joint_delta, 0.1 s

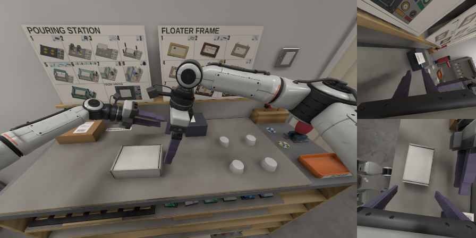R joints 96 29 -84 97 100 -84 -14, 461 -40 960, 3 25 -97, 99 -13 0, 128. L joints 80 28 -84 64 140 -51 1, 612 -21 957, 11 -90 -43, -26 -44 86, 36. Torso joints 305. Base. Head -12 35. Camera 156 -17 1290, 80 -16 -58, -20 -98 0

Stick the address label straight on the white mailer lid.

L502454492457502527572500 B500500500 E500500
